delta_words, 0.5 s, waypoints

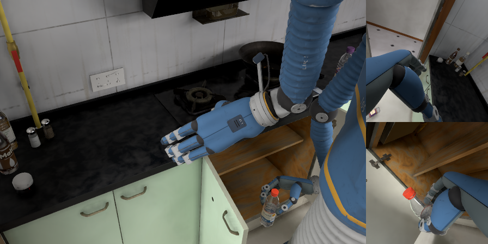R 412 1287 1048, -68 40 -61, -66 0 75, 59, tips 26 30 198, 37 114 200, 7 116 200, -22 111 194. L 27 617 787, -41 63 66, 77 -15 62, 154, tips 26 17 196, 37 -167 199, 7 -168 200, -22 -169 194. Camera 1705, 0 60 80, 100 1 0

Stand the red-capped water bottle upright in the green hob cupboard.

R down 87 near 1 tipaway 0 close 15t500508499i500495499m500496499r500500500 L down 86 near 1 tipaway 0
